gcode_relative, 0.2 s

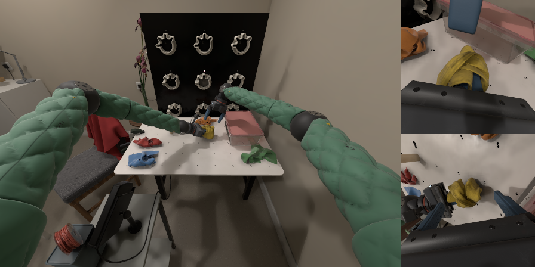R 998 -47 123, -20 38 -90, 41 -81 -43, 110. L 964 -26 50, 41 -81 -42, -89 -45 -1, 5. Base. Head 2 36. Camera 156 4 636, 80 3 -60, 4 -100 0

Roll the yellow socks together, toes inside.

T1 G91 G1 X1.7 Y4.2 Z-7.3
T2 G91 G1 X9.4 Y4.7 Z-6.2 A-0.1 B0.1 C-0.1 S6.4
